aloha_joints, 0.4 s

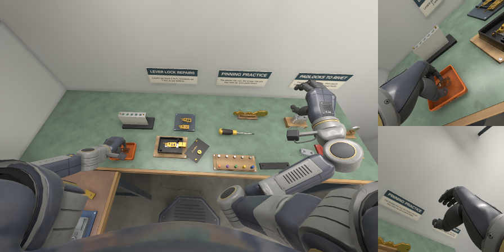R joints -38 17 89 123 50 -66 -53, 479 -357 355, 77 -4 -64, 64 -3 77, 50, tips 15 14 124, 21 79 126, 4 79 125, -12 80 122, -28 82 109. L joints 87 75 -143 98 -9 -23 93, 374 358 34, 3 0 -100, -100 -1 -3, 11, tips 15 -29 125, 15 -66 125, 7 -44 67, -10 -41 59, -21 -41 54. Torso joints 773. Base. Head 3 58. Camera 101 5 739, 53 3 -85, 5 -100 0
[1.515, 1.305, -2.502, 1.714, -0.159, -0.394, 1.615, 0.11, 0.015, -0.029, 0.125, 0.015, -0.066, 0.125, 0.007, -0.044, 0.067, -0.010, -0.041, 0.059, -0.021, -0.041, 0.054, -0.657, 0.296, 1.550, 2.151, 0.867, -1.148, -0.924, 0.52, 0.015, 0.014, 0.124, 0.021, 0.079, 0.126, 0.004, 0.079, 0.125, -0.012, 0.080, 0.122, -0.028, 0.082, 0.109, 0.773, 0.000, 0.000, 0.000, 0.054, 1.012]

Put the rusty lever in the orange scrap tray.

[1.513, 1.262, -2.510, 1.667, -0.203, -0.384, 1.635, 0.00, 0.017, -0.035, 0.124, 0.016, -0.060, 0.124, 0.007, -0.044, 0.067, -0.010, -0.041, 0.059, -0.021, -0.041, 0.053, -0.654, 0.297, 1.548, 2.152, 0.866, -1.150, -0.923, 0.52, 0.015, 0.014, 0.124, 0.021, 0.080, 0.126, 0.004, 0.079, 0.125, -0.012, 0.080, 0.122, -0.027, 0.082, 0.109, 0.772, 0.000, 0.000, 0.000, 0.055, 1.012]
